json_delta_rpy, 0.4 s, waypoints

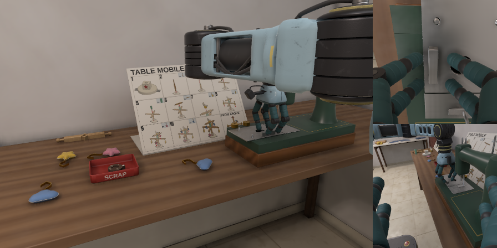R 369 -337 265, 19 98 -7, 98 -20 -9, 112, tips 19 -66 131, 19 66 131, -19 66 131, -19 -66 131. L 490 30 96, 2 0 -100, 100 8 2, 26, tips 18 21 131, 19 -21 131, -19 -21 131, -19 21 131. Camera -162 516 370, 90 -31 -31, -33 -94 -2

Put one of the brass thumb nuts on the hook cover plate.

{"right": {"position": {"x": 0.0, "y": 0.1, "z": 0.1}, "rotation": {"roll": -0.1, "pitch": -0.1, "yaw": 0.0}}, "left": {"position": {"x": 47.0, "y": 18.9, "z": 14.3}, "rotation": {"roll": -5.9, "pitch": 0.0, "yaw": 29.3}, "grip": 0.26, "thumb": {"thumb_x": 0.0, "thumb_y": 1.4, "thumb_z": 0.0}, "index": {"index_x": 0.0, "index_y": -1.8, "index_z": 0.0}, "middle": {"middle_x": 0.0, "middle_y": -2.2, "middle_z": -0.1}, "ring": {"ring_x": 0.0, "ring_y": 2.2, "ring_z": -0.1}}}
